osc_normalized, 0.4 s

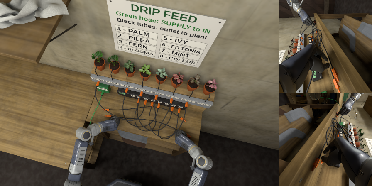R 620 -250 805, 79 0 -61, 0 100 0, 2, tips 15 35 124, 16 59 125, 6 44 74, -10 40 66, -21 39 59. L 604 170 805, 79 0 -62, 0 100 -1, 1, tips 15 -35 125, 16 -58 126, 6 -44 74, -10 -41 66, -21 -39 60. Base. Camera 345 -47 1985, 36 9 -93, 25 -97 1

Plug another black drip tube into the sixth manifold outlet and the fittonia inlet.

[0.059, 0.005, -0.056, 0.000, 0.000, 0.000, 0.96, 0.000, 0.000, 0.000, 0.000, 0.000, 0.000, 0.000, 0.000, 0.000, 0.000, 0.000, 0.000, 0.000, 0.000, 0.000, 0.056, 0.000, -0.057, 0.000, 0.000, 0.000, 0.98, 0.000, 0.000, 0.000, 0.000, 0.000, 0.000, 0.000, 0.000, 0.000, 0.000, 0.000, 0.000, 0.000, 0.000, 0.000, 0.000, 0.000, 0.000]
